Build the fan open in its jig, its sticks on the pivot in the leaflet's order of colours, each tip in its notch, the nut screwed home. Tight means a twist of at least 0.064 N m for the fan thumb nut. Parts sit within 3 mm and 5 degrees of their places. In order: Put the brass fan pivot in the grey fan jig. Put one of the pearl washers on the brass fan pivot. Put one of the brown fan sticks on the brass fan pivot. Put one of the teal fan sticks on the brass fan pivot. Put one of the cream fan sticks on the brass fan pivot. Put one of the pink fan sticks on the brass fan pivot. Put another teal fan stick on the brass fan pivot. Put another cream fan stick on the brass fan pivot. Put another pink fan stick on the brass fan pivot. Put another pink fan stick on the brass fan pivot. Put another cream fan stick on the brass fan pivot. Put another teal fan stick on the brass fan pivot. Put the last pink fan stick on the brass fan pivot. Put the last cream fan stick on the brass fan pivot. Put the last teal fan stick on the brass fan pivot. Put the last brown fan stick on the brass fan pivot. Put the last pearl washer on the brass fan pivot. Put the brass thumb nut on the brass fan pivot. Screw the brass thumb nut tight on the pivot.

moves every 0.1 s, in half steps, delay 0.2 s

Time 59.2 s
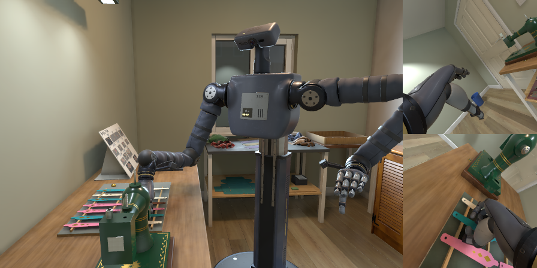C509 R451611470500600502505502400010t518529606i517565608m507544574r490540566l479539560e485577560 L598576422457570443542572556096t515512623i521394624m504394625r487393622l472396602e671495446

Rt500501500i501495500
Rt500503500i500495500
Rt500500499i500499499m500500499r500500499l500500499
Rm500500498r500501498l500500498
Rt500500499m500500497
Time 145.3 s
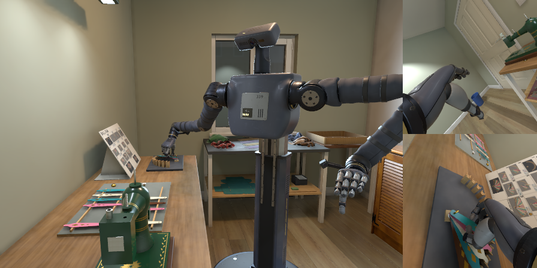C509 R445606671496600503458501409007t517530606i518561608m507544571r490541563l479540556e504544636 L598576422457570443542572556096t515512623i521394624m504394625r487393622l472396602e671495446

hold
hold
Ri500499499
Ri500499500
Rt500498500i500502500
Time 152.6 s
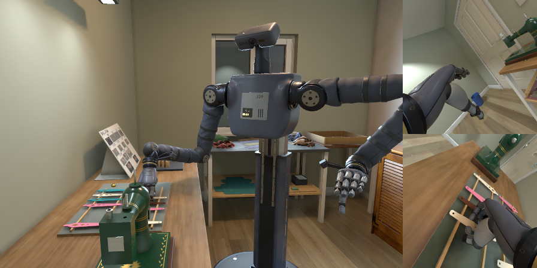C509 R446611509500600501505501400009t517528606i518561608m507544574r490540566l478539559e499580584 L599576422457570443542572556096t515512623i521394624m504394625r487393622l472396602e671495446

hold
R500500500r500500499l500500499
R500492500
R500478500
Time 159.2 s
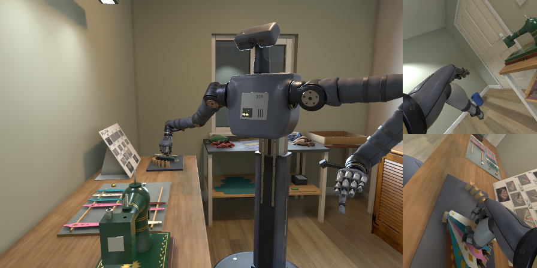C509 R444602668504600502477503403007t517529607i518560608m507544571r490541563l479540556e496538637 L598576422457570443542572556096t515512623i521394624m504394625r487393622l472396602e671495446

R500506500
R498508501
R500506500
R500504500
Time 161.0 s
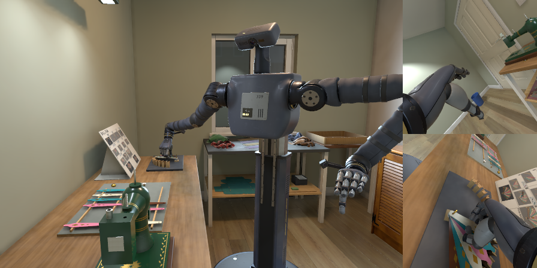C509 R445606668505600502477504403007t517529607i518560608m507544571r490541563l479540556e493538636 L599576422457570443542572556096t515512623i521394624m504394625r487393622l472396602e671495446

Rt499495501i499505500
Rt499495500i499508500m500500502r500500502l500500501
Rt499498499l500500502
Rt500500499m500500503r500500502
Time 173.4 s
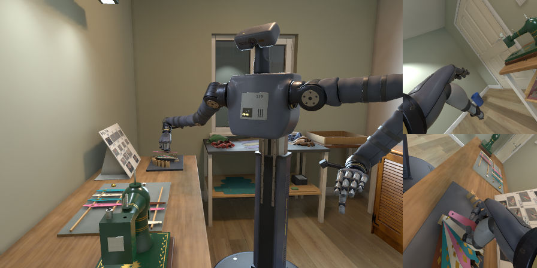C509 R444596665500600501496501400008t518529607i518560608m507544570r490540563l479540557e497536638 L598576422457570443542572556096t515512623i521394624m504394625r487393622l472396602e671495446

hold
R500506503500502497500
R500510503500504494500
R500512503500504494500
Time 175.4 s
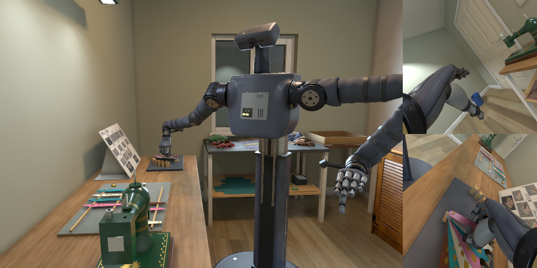C509 R444603666505600501493501400008t518529607i518560608m507544570r490540563l479540557e491536636 L598576422457570443542572556096t515512623i521394624m504394625r487393622l472396602e671495446

R500506500501500502500
R500510500
R500512500
R500512500
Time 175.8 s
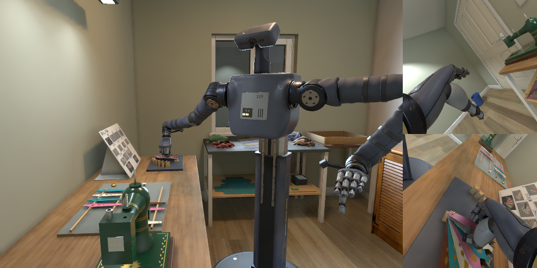C509 R444604666505600501493501400008t518529607i518560608m507544570r490540563l479540557e491536636 L598576422457570443542572556096t515512623i521394624m504394625r487393622l472396602e671495446

R500508500500500503500
hold
R500500500
hold
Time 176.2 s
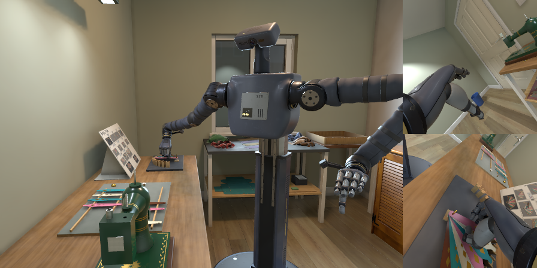C509 R444606666504600501493501400008t518529606i518560608m507544570r490540563l479540557e490537635 L598576422457570443542572556096t515512623i521394624m504394625r487393622l472396602e671495446

Rr500500499
Ri500499500
Rt500499500i500501500r500500501
Rt500498500i500502500r500500501
Rt500497500i500503500
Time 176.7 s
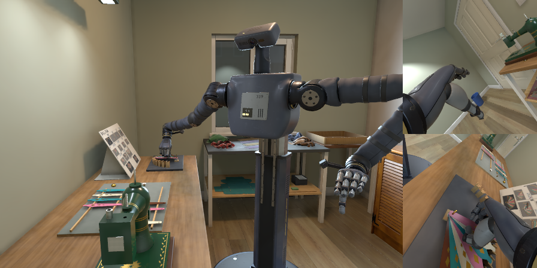C509 R444606666503600501493501400008t518529606i518560608m507544570r490540562l479540556e490537636 L598576422457570443542572556096t515512623i521394624m504394625r487393622l472396602e671495446

Rt499496500i499504500
Rt499494501i499507500m500500501r500500501l500500501
Rt499496500m500500502r500500502l500500502
Rm500500503
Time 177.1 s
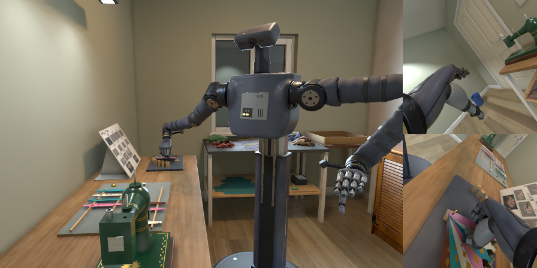C509 R444606666503600501493501400012t518526606i518564608m507544570r491540563l479540556e490537636 L598576422457570443542572556096t515512623i521394624m504394625r487393622l472396602e671495446

Rt500499500
Rt500501500r500500501l500500501
Rt500502500m500500501
hold
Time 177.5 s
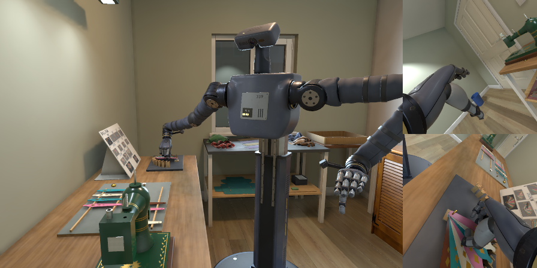C509 R444606666503600501493501400019t517522606i517569608m507544573r491540565l479540558e490537636 L598576422457570443542572556096t515512623i521394624m504394625r487393622l472396602e671495446

R500492500
R500482500
R502464496
R503444487
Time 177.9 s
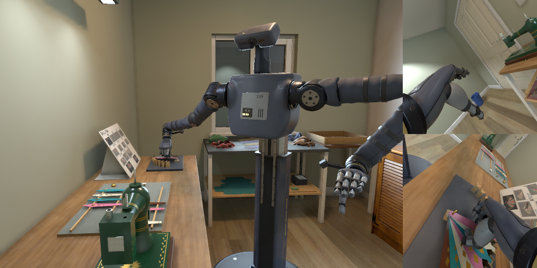C509 R444605666503600501493501400017t517524606i517569608m507544574r491540566l479540559e491537636 L598576422457570443542572556096t515512623i521394624m504394625r487393622l472396602e671495446

R509450464500498500500
R515474430500496500500
R521494407499494498500
R522500395497494500500
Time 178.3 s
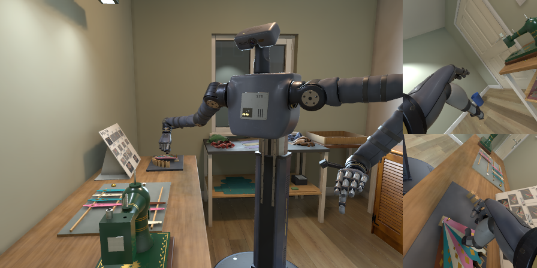C509 R445596662503600502494502400017t517524606i517569608m507544574r491540566l479540559e500538638 L598576422457570443542572556096t515512623i521394624m504394625r487393622l472396602e671495446

R522502393498494501500
R522502393498494501500
R521502391497494500500
R521502391497494500500e541512489
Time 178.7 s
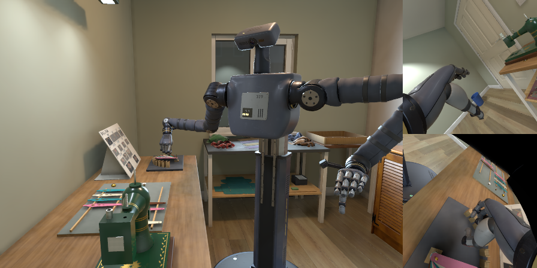C509 R450595641503600503499503400017t517524606i517569608m507544574r491540566l479540559e516548634 L598576422457570443542572556096t515512623i521394624m504394625r487393622l472396602e671495446

R522502393497492500500e537504495
R523502394497492500500
R522500393497494500500
R521500391498494501500
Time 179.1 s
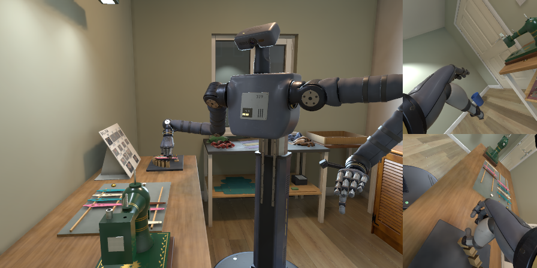C509 R454595618503600503504502400017t517524606i517569608m507544574r491540566l479540559e525552631 L598576422457570443542572556096t515512623i521394624m504394625r487393622l472396602e671495446

R519502392498494501500
R521502394497494500500
R523500394497492500500
R523500394500492500500
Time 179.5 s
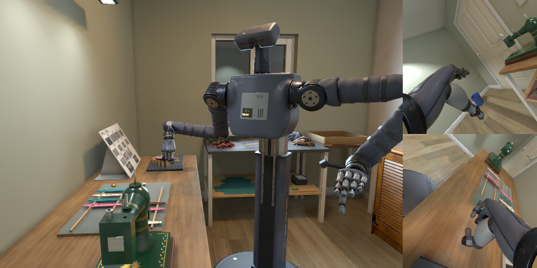C509 R459595594502600503509502400017t517524606i517569608m507544574r491540566l479540559e529557626 L598576422457570443542572556096t515512623i521394624m504394625r487393622l472396602e671495446

R522500395500494500500
R521500394498494501500e485532466
R521500394498494501500e481534461
R522498395498494501500e473532462
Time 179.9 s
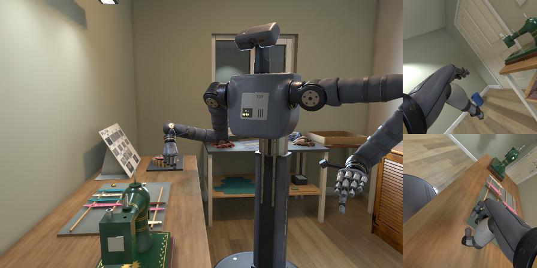C509 R464595571502600503514502401017t517524606i517569608m507544574r491540566l479540559e527563621 L599576422457570443542572556096t515512623i521394624m504394625r487393622l472396602e671495446

R522498395497492500500e469530460
R523500394497492500500e466532453
R523500394500494500500e463532447
R522500395500494500500e461532441
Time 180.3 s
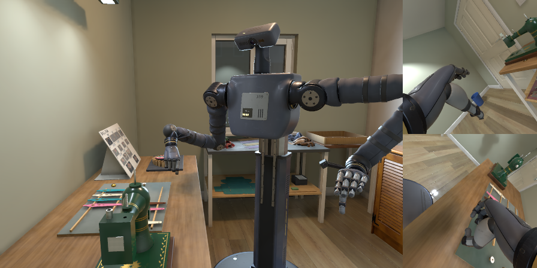C509 R469595548501600502519502402017t517524606i517569608m507544574r491540566l479540559e521570613 L599576422457570443542572556096t515512623i521394624m504394625r487393622l472396602e671495446

R521498394498494501500e463530434
R523500394498494501500e466530429
R523500394497492500500e468526422
R522498395497492500500e470522418
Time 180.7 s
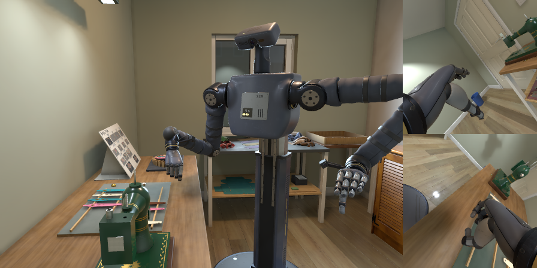C509 R474595525501600503524502403017t517524606i517569608m507544574r491540566l479540559e513577600 L598576422457570443542572556096t515512623i521394624m504394625r487393622l472396602e671495446

R522498395498494501500e472516417
R523500394498494501500e456506429
R523500394498494501500e456502429
R522498395498494501500e458498425
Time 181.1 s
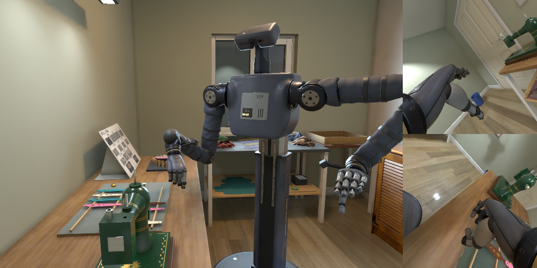C509 R478595502500600502529502404017t517524606i517569608m507544574r491540566l479540559e506582582 L598576422457570443542572556096t515512623i521394624m504394625r487393622l472396602e671495446

R522498395497494500500e458492425
R522500395497492500500e458486425
R521500401497494500500e462482427
R519500411497494500500e462480436
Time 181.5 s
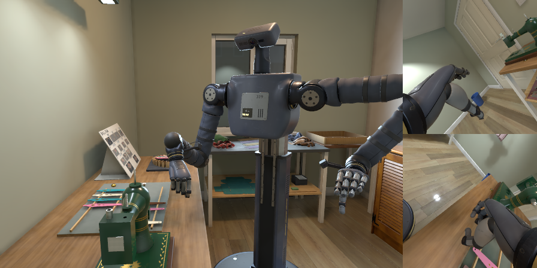C509 R483595479499600502534502406017t517524606i517569608m507544574r491540566l479540559e496581566 L598576422457570443542572556096t515512623i521394624m504394625r487393622l472396602e671495446

R515500430e463478453
R510500455499498498500e473482471
R505500478e484490484
hold
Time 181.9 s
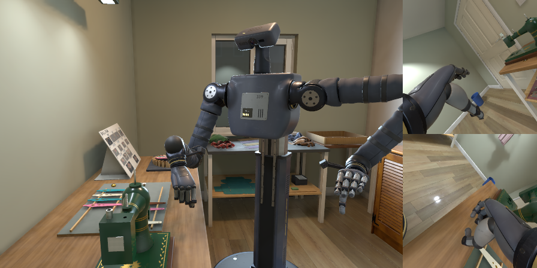C509 R487595459499600502538502408017t517524606i517569608m507544574r491540566l479540559e487577551 L599576422457570443542572556096t515512623i521394624m504394625r487393622l472396602e671495446

hold
hold
R500500500
B500500492
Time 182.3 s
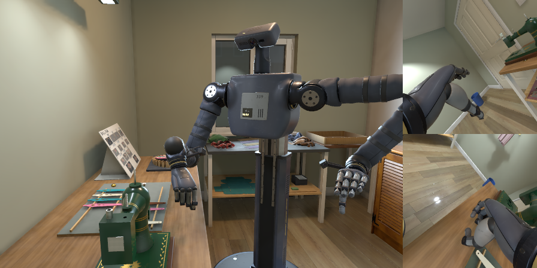C509 R488595456500600502538502408017t517524606i517569608m507544574r491540566l479540559e485575549 L598576422457570443542572556096t515512623i521394624m504394625r487393622l472396602e671495446

B500500477
R498500501 L497500500 B500500459
R496500501 B500500445
B500500437
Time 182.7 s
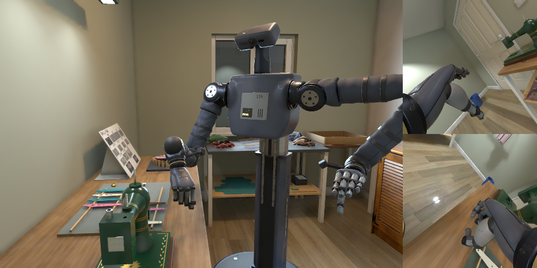C509 R486595459499600502536502407017t517524606i517569608m507544574r491540566l479540559e485575552 L595576421455569444543572554096t515512623i521394624m504394625r487393622l472396602e668495443

R497500503 B500500435
B500500437
B500500445
B499500458
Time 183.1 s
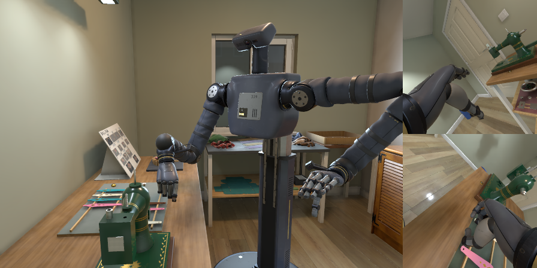C509 R471595476500600502518502402017t517524606i517569608m507544574r491540566l479540559e488575568 L572576419446570453552572546096t515512623i521394624m504394625r487393622l472396602e648495428

R502500499 B499500474
R503498497
L504500499
hold
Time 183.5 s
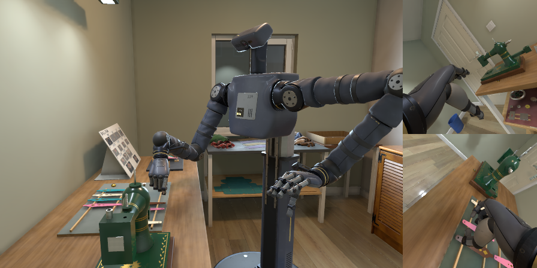C509 R462595490500600501505501400017t517524606i517569608m507544574r491540566l479540559e491575579 L555576421440570460558572539096t515512623i521394624m504394625r487393622l472396602e632495419

hold
R500500500
hold
hold
